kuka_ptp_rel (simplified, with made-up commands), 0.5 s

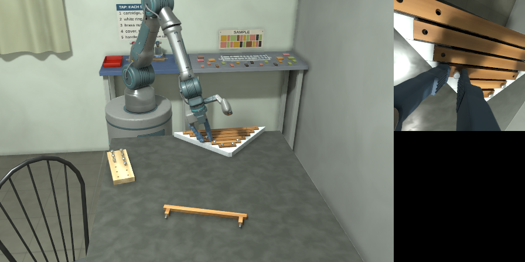R joints -12 22 129 39 22 2, 458 150 790, 13 27 -95, 41 86 30, 19. Torso joints 51. Base. Camera 1701 -596 1584, -78 43 -46, 48 88 0

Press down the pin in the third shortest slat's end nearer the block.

PTP_REL {A1 -1.95, A2 -2.91, A3 -2.57, A4 -18.07, A5 5.26, A6 19.46}
